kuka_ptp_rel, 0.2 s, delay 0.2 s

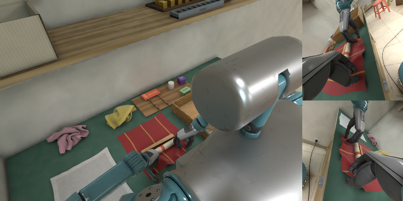R joints 47 51 -76 129 37 -54 21, 340 -95 15, 0 1 -100, 53 85 1, 17, tips 15 31 124, 21 62 125, 4 64 125. L joints 57 51 -88 130 34 -50 29, 336 92 14, 1 0 -100, -53 85 -1, 14, tips 15 -34 123, 21 -61 125, 4 -64 125. Torso joints 312. Base. Camera -37 298 794, 64 -38 -66, -55 -83 -6

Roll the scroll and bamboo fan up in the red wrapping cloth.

R: PTP_REL {A1 0.09, A2 0.08, A3 0.05, A4 0.01, A5 0.19, A6 0.03, A7 -0.08}
R: GRIP(0.6)
R: SET_thumb({thumb_x -0.3, thumb_y 0.5, thumb_z 0.4})
R: SET_middle({middle_x 0.0, middle_y -1.2, middle_z 0.3})
L: PTP_REL {A1 0.03, A2 -0.15, A3 0.01, A4 -0.09, A5 0.02, A6 -0.08, A7 0.02}
L: GRIP(16.7)
L: SET_thumb({thumb_x -0.4, thumb_y 5.6, thumb_z 2.1})
L: SET_index({index_x 0.0, index_y -3.7, index_z 1.3})
